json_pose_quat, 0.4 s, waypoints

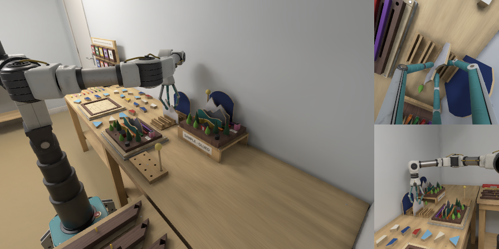R 634 -120 92, 0 0 -100, 100 -1 0, 30, tips 0 -15 200, 21 12 199, -21 13 200. Base. Camera 31 -996 554, 56 67 -48, 76 -65 -2
{"arm": {"position": [0.634, -0.120, 0.092], "rotation": [0.000, -0.711, -0.703, 0.002], "gripper": 0.030, "thumb": [0.000, -0.015, 0.200], "index": [0.021, 0.012, 0.199], "middle": [-0.021, 0.013, 0.200]}, "base": [0.000, 0.000, 0.000]}

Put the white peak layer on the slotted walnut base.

{"arm": {"rotation": [0.000, -0.709, -0.705, -0.001], "gripper": 0.001, "thumb": [0.000, -0.002, 0.197], "index": [0.013, 0.007, 0.199], "middle": [-0.013, 0.008, 0.200]}}
